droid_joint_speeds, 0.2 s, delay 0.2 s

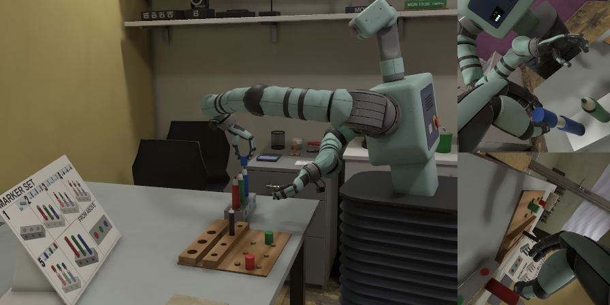R joints 61 25 -87 117 -7 -60 18, 388 129 96, 90 28 -34, -30 95 0, 44, tips 13 11 104, 20 67 105, 6 68 105. L joints 104 26 -97 44 -75 117 18, 546 49 184, 1 -4 -100, 91 41 0, 19, tips 12 -22 105, 20 -54 105, 5 -52 106. Torso joints 195. Base. Camera -231 1541 610, 48 -85 -24, -88 -48 -3

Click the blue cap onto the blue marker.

[0.00, 0.00, 0.00, 0.00, 0.00, 0.00, 0.00, 0.45, 0.000, 0.000, 0.000, 0.000, 0.000, 0.000, 0.000, 0.000, 0.000, -0.11, -0.06, -0.01, -0.06, -0.01, -0.09, -0.01, 0.96, 0.000, 0.000, 0.000, 0.000, 0.000, 0.000, 0.000, 0.000, 0.000, 0.000, 0.000, 0.000, 0.00]
